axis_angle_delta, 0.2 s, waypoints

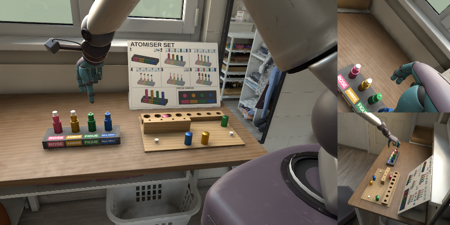R 659 222 176, 1 0 -100, 100 4 1, 67, tips 15 5 125, 23 86 126, 6 86 125, -10 40 66, -21 39 60. Camera -31 339 479, 76 -45 -47, -48 -87 7

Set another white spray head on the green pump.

position: -3.3 -5.5 -1.7; rotation: -0.13 -0.24 -0.96 0.7; gripper: 5.2; thumb: 0.0 0.8 -0.1; index: 0.0 -1.1 0.0; middle: 0.0 -1.2 0.0; ring: 0.0 0.0 0.0; little: 0.1 0.1 0.0
